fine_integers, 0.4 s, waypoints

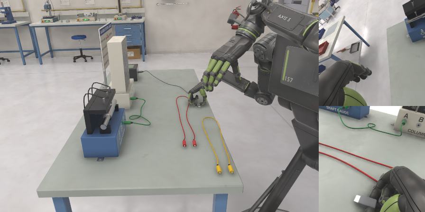R 221 -473 876, 16 42 -89, 93 -36 0, 7, tips 17 27 106, 19 56 108, 7 43 74, -10 40 66, -22 39 59. L 426 -11 1188, 0 0 -100, -100 0 0, 96, tips 15 12 123, 21 -106 124, 4 -106 125, -13 -107 122, -28 -104 102. Base. Camera 885 579 1446, -36 -84 -41, -91 40 -3
22079,-47289,87643,-23292,-15936,-5574,713,1742,2727,10601,1898,5552,10819,654,4328,7449,-991,4041,6589,-2171,3926,5934,42628,-1130,118828,22222,-22203,-40,9600,1502,1196,12309,2112,-10564,12424,397,-10617,12530,-1256,-10692,12154,-2815,-10436,10223,0,0,0

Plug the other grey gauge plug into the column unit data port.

22009,-47314,87951,-23322,-15879,-5578,0,1826,3896,10195,2063,4656,10208,654,4328,7149,-990,4041,6289,-2071,3926,5635,42633,-1140,118814,22223,-22203,-49,9600,1501,1195,12310,2112,-10563,12425,397,-10616,12531,-1257,-10692,12153,-2815,-10435,10223,-5,0,0
